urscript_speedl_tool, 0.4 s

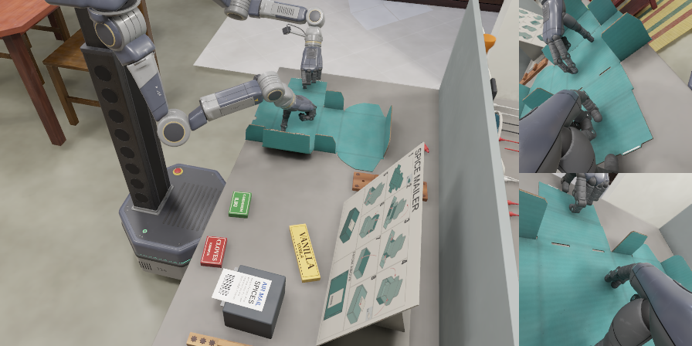R 113 927 1136, 4 100 1, 79 -4 61, 96, tips 15 -14 122, 24 105 124, 7 104 126, -10 40 66, -21 39 59. L 160 944 1379, 0 100 -5, 15 5 99, 31, tips 16 -15 107, 16 -78 108, 6 -43 74, -10 -40 66, -21 -39 59. Base. Camera 942, -1 72 70, 100 1 0

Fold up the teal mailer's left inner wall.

speedl(in_tool([0.000, 0.000, 0.000, 0.00, 0.00, 0.00]), a=5) # right
rq_move(1) # right
set_thumb([0.000, 0.003, 0.002]) # right
set_index([0.000, 0.000, 0.000]) # right
set_middle([-0.002, 0.003, 0.000]) # right
set_ring([0.000, 0.000, 0.000]) # right
set_little([0.000, 0.000, 0.000]) # right
speedl(in_tool([-0.001, -0.005, -0.014, 0.00, 0.00, 0.00]), a=5) # left
rq_move(175) # left
set_thumb([0.000, 0.000, 0.000]) # left
set_index([0.000, 0.000, 0.000]) # left
set_middle([0.000, 0.000, 0.000]) # left
set_ring([0.000, 0.000, 0.000]) # left
set_little([0.000, 0.000, 0.000]) # left
set_base([0.000, 0.000, 0.000])
